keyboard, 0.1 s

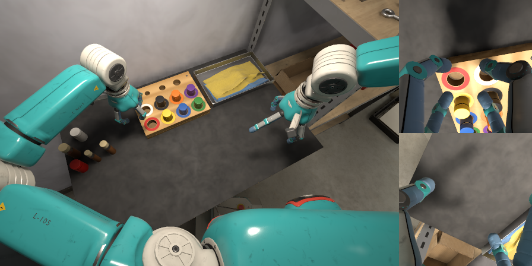R 253 471 242, 0 100 1, -28 -1 96, 92, tips 0 -53 123, 96 0 108, 0 52 123, -96 0 109. L -195 533 305, -1 100 3, -88 -2 48, 49, tips 0 31 123, 31 0 124, 0 -32 124, -31 0 123. Base. Camera 642, 3 91 40, 100 -4 0

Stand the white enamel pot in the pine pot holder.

L> a16 s4 e1
